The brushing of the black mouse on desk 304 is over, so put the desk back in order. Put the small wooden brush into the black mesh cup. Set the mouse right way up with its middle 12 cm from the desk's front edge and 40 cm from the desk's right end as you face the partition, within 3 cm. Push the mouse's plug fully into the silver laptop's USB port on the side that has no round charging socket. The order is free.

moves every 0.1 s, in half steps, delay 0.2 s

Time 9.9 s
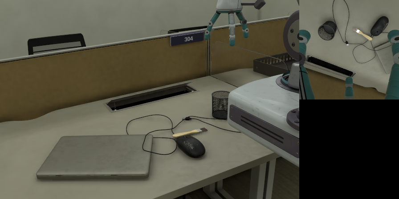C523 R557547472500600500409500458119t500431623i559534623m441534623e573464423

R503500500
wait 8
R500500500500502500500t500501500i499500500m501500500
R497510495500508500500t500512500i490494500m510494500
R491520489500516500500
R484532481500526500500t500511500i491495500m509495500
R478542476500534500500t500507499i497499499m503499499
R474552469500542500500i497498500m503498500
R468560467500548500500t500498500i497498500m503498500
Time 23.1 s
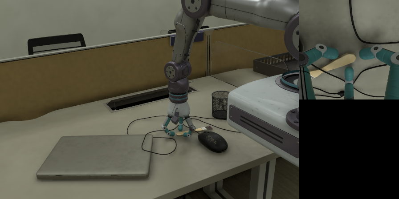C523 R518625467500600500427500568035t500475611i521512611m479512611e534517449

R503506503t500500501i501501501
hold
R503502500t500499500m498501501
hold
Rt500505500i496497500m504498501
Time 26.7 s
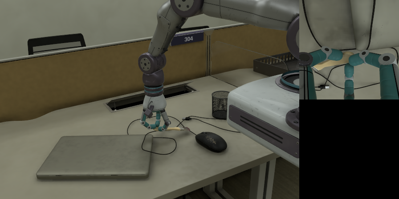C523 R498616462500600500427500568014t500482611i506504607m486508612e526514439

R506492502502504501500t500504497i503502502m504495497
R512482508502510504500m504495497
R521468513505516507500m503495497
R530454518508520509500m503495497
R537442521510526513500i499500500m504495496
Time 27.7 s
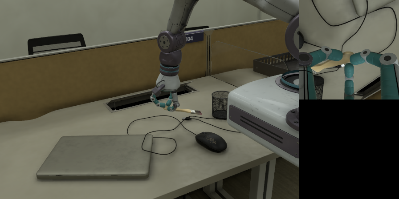C523 R510597470487598513453482587015t500482611i507504607m486508611e539493440

R551440533511534518500m506493495
R549446535511534518500t500504498i502501502m504495497
R549452535511534518500i503502502m503495497
R552460534511534518500m503495497
R552468534511534518500m503495497
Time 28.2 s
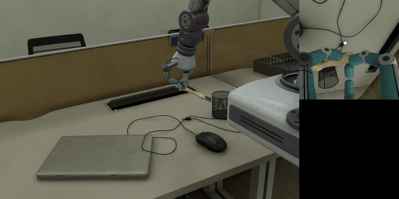C523 R520583479479593529485468593015t500482611i507504608m486508611e551481438

R552476534511534518500m503495497
R551480533513532519500i500500499m504494496
R551486533514532517500i501500500m503495497
R552490534514532520500t500503499i498499499m505497498
R552492534514532520500t500503499i497498499m504498499
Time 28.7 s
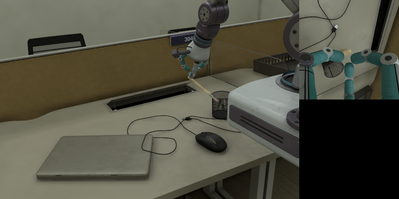C523 R530577486476587543514459590011t500485610i509505608m490506609e557477438

R552492534514532520500t500503502i499499503m501499503
R552492534514532520500t500503502i499499503m501499503
R552494534514532520500t500503502i499499503m501499503
R551494533514530520500t500504501i497498501m503498501
R534496521510520513500t500505500i496498500m504498500
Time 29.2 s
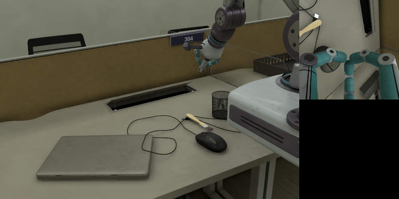C523 R543575496476575561548454575004t500490611i507504611m493504611e564478442

Rt500505500i496498500m504498500
R507498501t500505500
Rt500502498i496498497m504498497
Rt500503497i495497496m505497496
Rt500503497m506497496
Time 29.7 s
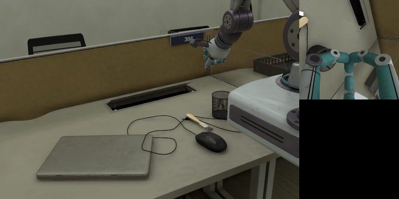C523 R547574499478571566557454568000t500494612i505503613m494503613e566479444

R497508500494500500500t500499500i499499499m501499499
R491520498486500498500t500486503i511506502m489506502
R481534497474500496500t500475504i522513503m478513503
R476546498467500495500t500478503i524514503m476514503
R469558497460502492500t500483501
R463570494452502488500m491505500
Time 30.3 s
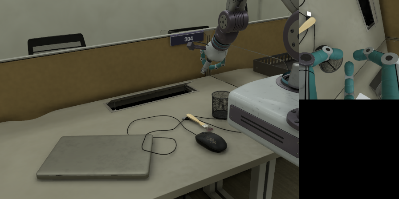C523 R545579498479579558557462573027t500477615i517510614m483510615e565480445

R457576495448502487500
R457576495448504484500
R461570493453504484500
R467560493461502485500
R474546493469502487500
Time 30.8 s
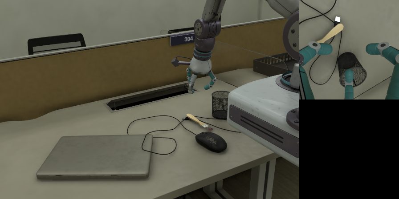C523 R535597497491597521556488582055t500466615i530517615m470517615e556494452

R483534496478502489500
R491520498487502494500
hold
R501500498
hold
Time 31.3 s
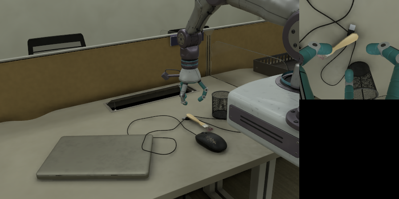C523 R530607495500600499557500582056t500465615i530517615m470517615e550511458

hold
R500512503500498500500t500505497i496498496m504498496
R500528506500496500500t500507496
R499542507500494500500i496498496m504498496
R500546506502494501500t500502498i497498498m503498498
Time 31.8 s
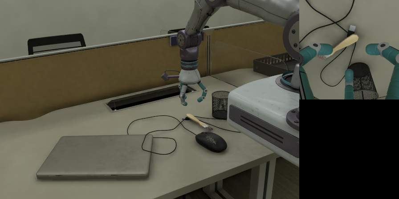C523 R530609495500600499556500583051t500468614i528516614m472516614e549512458

R500542506502494501500t500499500i498499500
R502536504t500499500
R502530501t500497501
R503528500t500501500i496498498m504498499
R501524498t500502500i499500500m500500501
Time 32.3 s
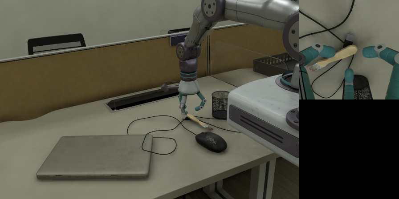C523 R530619497500600500553500585044t500471611i525514611m476514611e549522460

R503520500t500502499i496498498m503498499
R501512498i501501501m499501501
hold
hold
hold
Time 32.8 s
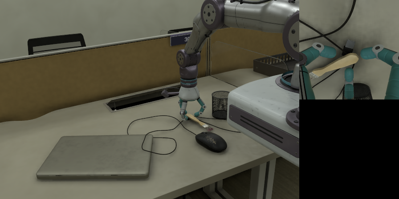C523 R530624497500600500553500585040t500472611i522513611m478513611e548527460

R503502500500498500500t500501500
R504504501500496500500
R504506501500496500500
R503504500500496500500
hold
hold
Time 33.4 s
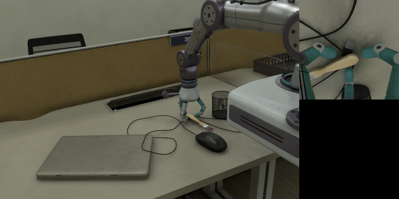C523 R530625497500600500551500586041t500473611i524514611m476514611e549528460

hold
Rt500505501i495497500m505497500
hold
Rt500504500
Rt500503500i495497500m505497500
Ri495497500m505497500
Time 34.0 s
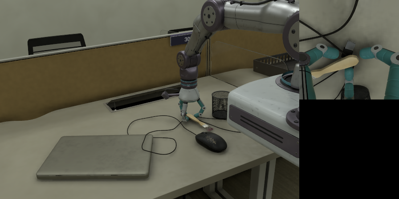C523 R530625497500600500550500587032t500477612i520511611m481511611e549528460

Rt500502500
Rt500503500i495497500m505497500
Rt500504500i495497500m505497500
Rt500504500i495497500m505497500
Rt500500499i499499499m501499499
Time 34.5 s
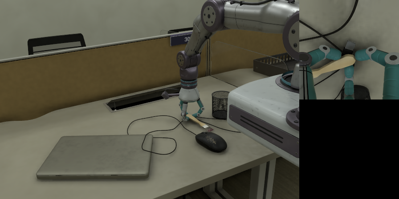C523 R530625497500600500550500587020t500481612i514508612m486508612e549528460

R503500500t500502498i496498497m505497496
Rt500505496i493496494m508495493
Rt500507495i491495493m510494492
Rt500507496i493496495m508495494
Rt500508497i492495495m509495494
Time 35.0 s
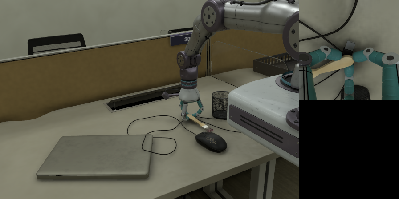C523 R530625497500600500550500587017t500481611i511506610m488507610e549529460

hold
R501494498
R501488498
R501484498t500508496i492495495m510494495
R503482500
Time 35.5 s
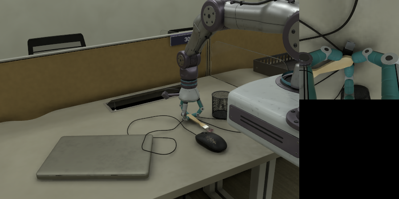C523 R530625497500600500550500587015t500482611i510506610m488507610e549528460

R503478500
R503472500
R501466498
R501458498
R503464500
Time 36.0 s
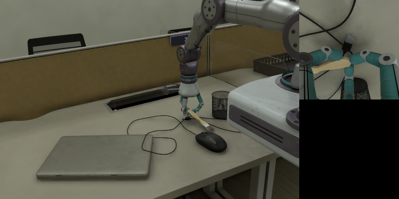C523 R530620497500600500550500587013t500482612i507504608m488507611e549524460

R504480498
hold
hold
hold
R506482500506502502500
R511464502510504506500
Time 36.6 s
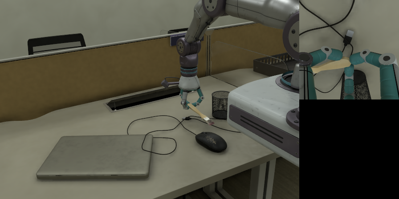C523 R530614497500600500550500587013t500482612i507504608m488507611e549518459

R516446503516506509500
R519436506518506510500
R523424507524508512500
R529418506528510513500
R533418507529510515500t500508495i495497497m510494492
